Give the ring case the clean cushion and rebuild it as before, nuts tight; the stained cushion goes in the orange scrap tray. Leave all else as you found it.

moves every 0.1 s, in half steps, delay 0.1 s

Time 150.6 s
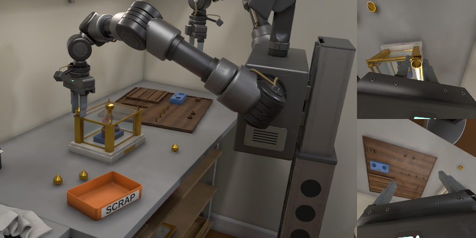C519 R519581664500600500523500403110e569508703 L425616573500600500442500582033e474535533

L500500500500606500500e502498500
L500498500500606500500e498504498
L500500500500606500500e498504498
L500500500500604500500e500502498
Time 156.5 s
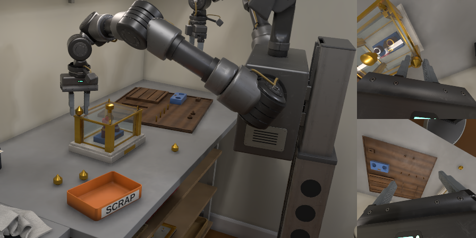C519 R519581664500600500523500403110e570508703 L425616573500600500402500478033e474534533

L500500500500606500500e500500500
L500500500500606500500e502498500
L500498500500606500500e500498500
L500500500500606500500e500500500
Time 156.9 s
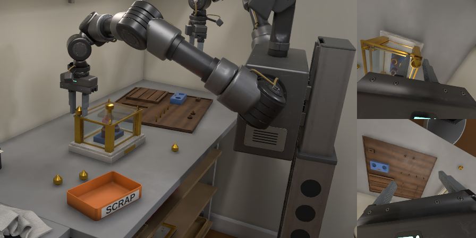C519 R519581664500600500523500403110e569508703 L425616573500600500416500554033e474534533

L500500500500604502500e498502498
L500500500498604502500e500502500
L500500500498604500500e502500502
L500500500500606500500e500498502
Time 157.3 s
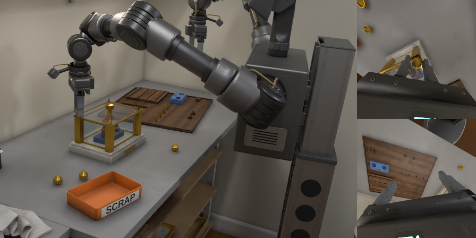C519 R519581664500600500523500403110e570508703 L425616573500600500468500595033e474534533

L500498500500606500500e500498498
L502498498500604500500e500500498
L500500500500606500500e500502498
L500500500500604500500e500500500
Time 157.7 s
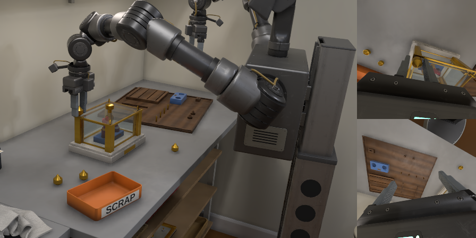C519 R519581664500600500523500403110e569508703 L425616573500600500545500589033e474534533

L500500500500606500500e500498500
L500500500500606500500e500500500
L500500500500598500500e500500500
L502500500500562500500
